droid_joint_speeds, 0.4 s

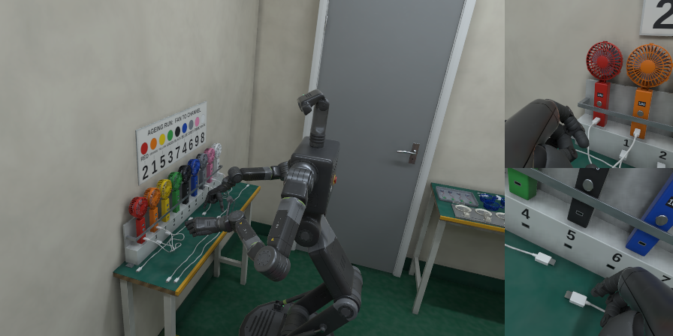R joints 35 34 -49 92 34 -59 50, 513 -141 41, -6 28 -96, 100 0 -7, 65, tips 15 -8 124, 15 101 125, 6 43 74, -10 40 66, -21 39 59. L joints -1 55 -33 130 -25 -62 123, 435 260 162, 68 -32 -66, -65 -68 -34, 9, tips 17 -30 107, 18 -65 108, 7 -44 74, -10 -40 66, -21 -39 59. Torso joints 353. Base. Camera -187 1497 1023, 27 -88 -38, -95 -32 7

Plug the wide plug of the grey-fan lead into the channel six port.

[0.01, 0.01, 0.00, -0.02, 0.01, 0.04, -0.01, 0.33, -0.001, 0.003, -0.001, 0.000, -0.002, 0.000, 0.000, 0.000, 0.000, 0.000, 0.000, 0.000, 0.000, 0.000, 0.000, 0.00, 0.00, 0.00, 0.00, 0.00, 0.00, 0.00, 0.91, 0.000, 0.000, 0.000, 0.000, 0.000, 0.000, 0.000, 0.000, 0.000, 0.000, 0.000, 0.000, 0.000, 0.000, 0.000, 0.000, 0.000, 0.000, 0.000]
